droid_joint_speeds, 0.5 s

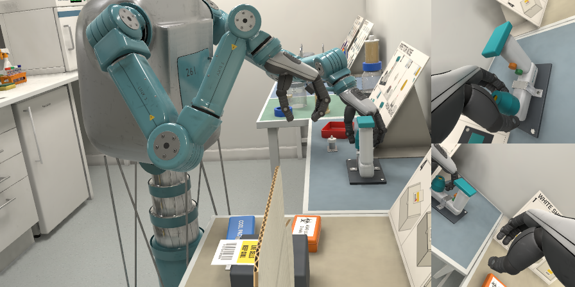R joints 37 20 -15 131 26 -114 23, 456 -193 212, 0 0 -100, 99 17 0, 35, tips 15 22 124, 24 72 125, 6 72 125. L joints 53 25 -57 94 35 -68 27, 546 78 70, 0 1 -100, -88 47 1, 45, tips 15 -16 124, 24 -76 125, 7 -77 125. Torso joints 317. Base. Camera 670 -1121 450, -39 87 -29, 92 38 -11

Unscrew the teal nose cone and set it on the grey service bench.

[0.00, 0.00, 0.00, 0.00, 0.00, 0.00, 0.00, 0.63, 0.000, 0.000, 0.000, 0.000, 0.000, 0.000, 0.000, 0.000, 0.000, 0.39, -0.18, -0.11, -0.96, 1.62, -0.15, -2.68, 0.62, 0.000, -0.013, 0.000, 0.000, 0.009, 0.000, 0.000, 0.010, 0.000, -0.001, 0.000, 0.000, 0.000]
